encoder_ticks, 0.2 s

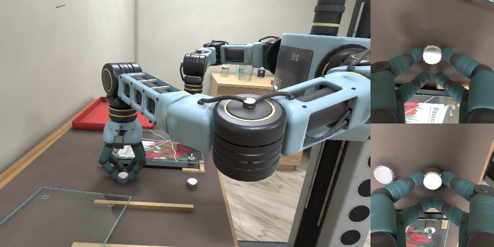R joints 82 52 -90 129 82 -88 -105, 356 -145 788, 0 0 -100, -100 -4 0, 18, tips 18 -17 130, 19 17 131, -19 6 126, -19 -6 126. L joints 74 32 -75 86 -104 95 57, 523 135 788, 0 -1 -100, 100 9 0, 19, tips 19 17 131, 19 -18 131, -19 -11 129, -19 11 129. Torso joints 560. Base. Camera 409 670 1118, -4 -94 -35, -100 2 7
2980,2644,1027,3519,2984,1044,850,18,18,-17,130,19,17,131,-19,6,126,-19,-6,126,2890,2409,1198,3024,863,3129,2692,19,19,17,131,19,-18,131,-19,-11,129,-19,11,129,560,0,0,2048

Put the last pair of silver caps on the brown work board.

2975,2643,1024,3518,2976,1049,849,3,18,-8,127,18,3,125,-19,2,124,-19,-2,124,2887,2409,1196,3024,861,3125,2692,3,19,9,128,19,-5,126,-19,-4,126,-19,4,126,560,0,0,2048
